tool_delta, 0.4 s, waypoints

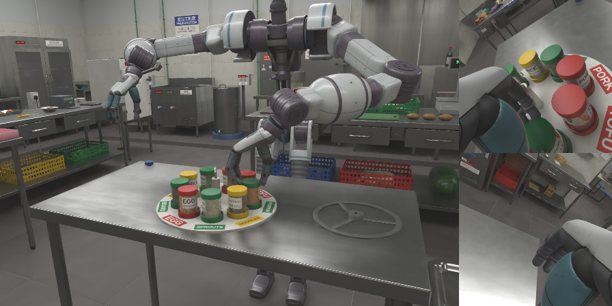R -404 201 1345, 0 100 -1, -60 0 -80, 75, tips 21 10 153, 30 106 155, 6 105 154. L 53 351 1016, 0 100 -1, 97 0 -24, 48, tips 20 -20 153, 30 -90 154, 5 -88 153. Base. Camera 445, -1 25 97, 100 3 0

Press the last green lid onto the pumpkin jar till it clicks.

R501502499500500500500t500500500i500500500m500500500 L500502491500501500485t504464491i499523494m501511497 B500500500
